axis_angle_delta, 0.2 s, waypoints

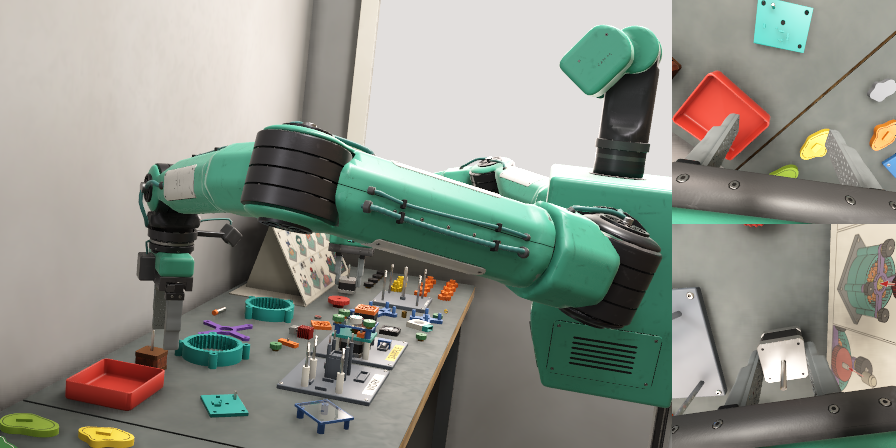R 600 -725 31, 0 1 -100, 99 10 0, 41. L 658 201 127, 0 1 -100, -58 82 1, 90. Base. Camera 156 1282 493, 23 -96 -15, -96 -25 10

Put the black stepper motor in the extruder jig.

right position: -0.1 0.8 4.2; rotation: -0.22 -0.97 -0.10 0.2; gripper: 3.4
left position: 0.0 0.0 0.0
base: 0.0 0.0 0.0
